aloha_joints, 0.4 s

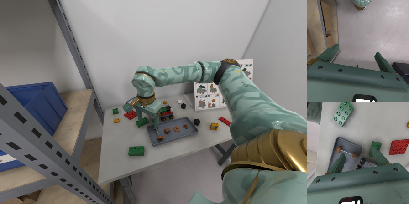R joints 120 59 -101 121 -117 106 -78, 466 -259 79, 0 -1 -100, 97 25 -1, 78. L joints 75 140 -54 139 147 -99 95, 225 463 152, 0 -1 -100, -86 50 0, 110. Torso joints 183. Base. Head -42 36. Camera 204 -59 430, 60 -54 -59, -67 -74 0
[1.312, 2.437, -0.943, 2.421, 2.561, -1.723, 1.650, 1.00, 2.090, 1.028, -1.759, 2.106, -2.048, 1.857, -1.354, 0.71, 0.183, 0.000, 0.000, 0.000, -0.733, 0.627]

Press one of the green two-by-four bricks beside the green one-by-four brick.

[1.314, 2.441, -0.940, 2.419, 2.566, -1.726, 1.647, 1.00, 2.060, 0.856, -1.745, 2.228, -2.022, 1.784, -1.488, 0.71, 0.181, 0.000, 0.000, 0.000, -0.733, 0.626]
